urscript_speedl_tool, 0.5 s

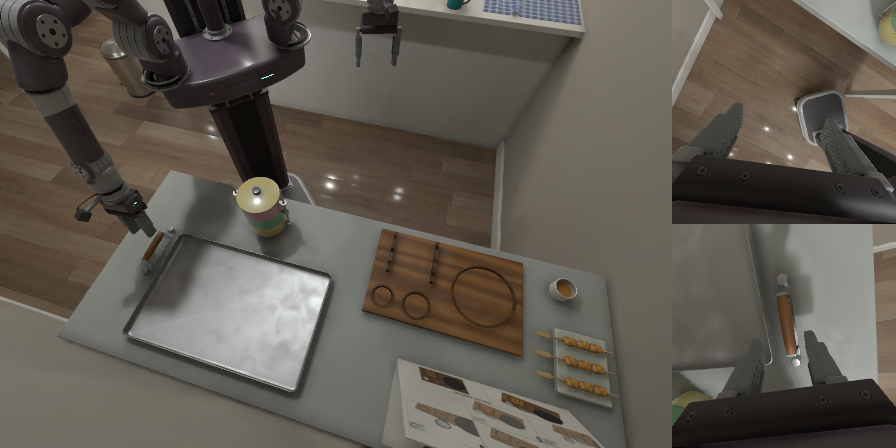R -560 778 407, 8 95 -29, -95 16 27, 48. L 110 567 846, 0 95 -32, -100 -2 -5, 94. Base. Camera 890, -1 88 48, 100 1 0

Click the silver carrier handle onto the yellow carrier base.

speedl(in_tool([0.000, 0.001, 0.001, 0.00, 0.00, 0.02]), a=5) # right
rq_move(124) # right
speedl(in_tool([0.000, 0.000, 0.000, 0.00, 0.00, 0.00]), a=5) # left
rq_move(0) # left
set_base([0.000, 0.000, 0.000])
